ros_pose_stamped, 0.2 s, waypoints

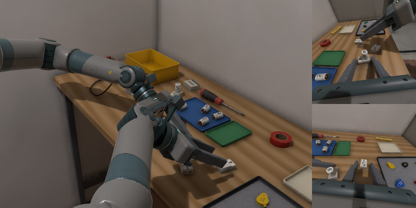R 684 293 855, 72 38 -57, 46 -89 -1, 46. L 598 392 819, 63 -54 -56, -65 -76 -1, 58. Camera 584 -402 1392, -7 87 -49, 100 8 1
right_pose: {position: {x: 0.6843, y: 0.2932, z: 0.8554}, orientation: {x: -0.862, y: -0.210, z: -0.448, w: 0.113}}
right_gripper: {position: 0.0456}
left_pose: {position: {x: 0.5979, y: 0.3923, z: 0.8194}, orientation: {x: 0.828, y: -0.306, z: 0.443, w: 0.160}}
left_gripper: {position: 0.0582}

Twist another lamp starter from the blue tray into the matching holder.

right_pose: {position: {x: 0.6844, y: 0.2931, z: 0.8561}, orientation: {x: -0.862, y: -0.210, z: -0.448, w: 0.113}}
left_pose: {position: {x: 0.5960, y: 0.3930, z: 0.8240}, orientation: {x: 0.828, y: -0.306, z: 0.443, w: 0.160}}
